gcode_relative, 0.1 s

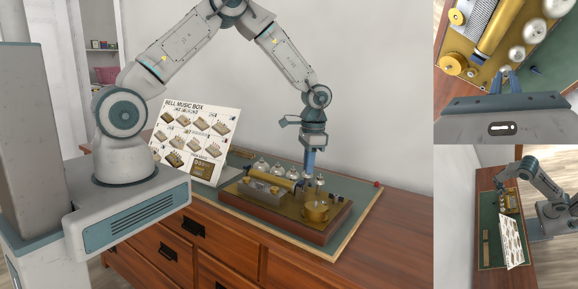R 506 -300 131, 0 0 -100, 78 63 0, 16. Base. Camera -273 -589 462, 72 62 -31, 65 -76 0

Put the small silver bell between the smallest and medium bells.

G91 G1 X0.0 Y0.0 Z-2.6 A0.0 B0.0 C0.0 S0.0
